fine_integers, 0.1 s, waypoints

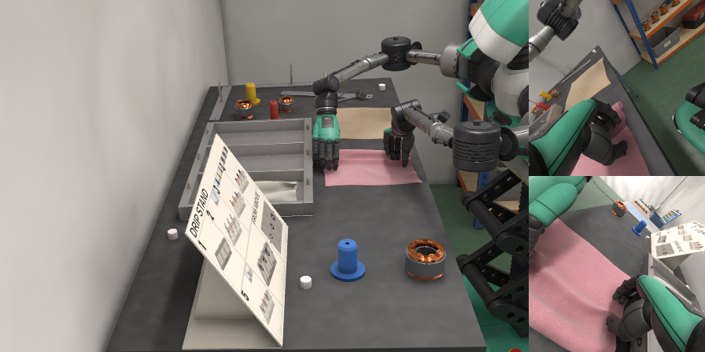R 557 -152 15, 1 1 -100, 21 98 1, 32, tips 15 27 124, 21 75 126, 4 74 125, -13 70 122, -28 72 109. L 360 -107 15, 0 -2 -100, 19 98 -2, 32, tips 15 -27 123, 21 -75 125, 4 -73 125, -13 -71 122, -28 -73 109. Base. Camera 928 1461 845, -9 -88 -46, -99 14 -7
55736,-15169,1503,3243,31106,132,3213,1548,2698,12357,2120,7463,12572,398,7359,12502,-1256,7011,12159,-2801,7161,10896,36041,-10698,1485,3032,31201,-274,3190,1537,-2675,12339,2096,-7459,12529,398,-7273,12501,-1256,-7138,12161,-2795,-7310,10949,0,0,0

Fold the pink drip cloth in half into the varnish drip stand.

55731,-15425,732,3239,31022,70,1048,1626,4216,11957,2066,6296,12374,396,6843,12433,-1258,6957,12160,-2791,7100,10894,36057,-10650,992,3066,31228,-160,463,1716,-4746,11644,2095,-6031,12238,397,-6780,12354,-1257,-6972,12163,-2789,-7255,10948,21,-35,4
